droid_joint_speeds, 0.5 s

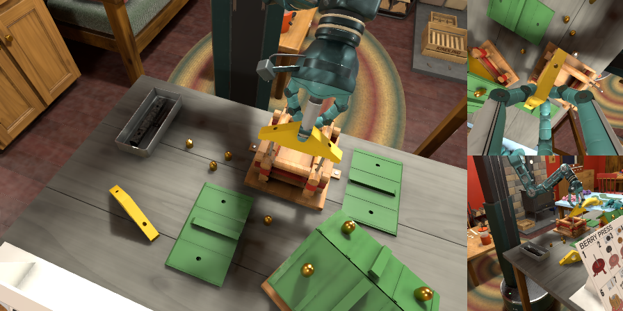R joints -10 13 112 -25 -88 -151, 496 20 199, 5 -4 -100, -89 45 -6, 18, tips 0 -24 153, 12 7 149, -12 7 149. Torso joints 790. Base. Camera 818 -150 590, -56 8 -82, 10 99 2

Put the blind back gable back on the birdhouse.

[0.00, -0.03, -0.06, 0.00, 0.09, 0.04, 0.98, 0.000, 0.000, 0.000, 0.000, 0.000, 0.002, 0.000, 0.000, 0.002, 0.000, 0.000, 0.000, 0.000]
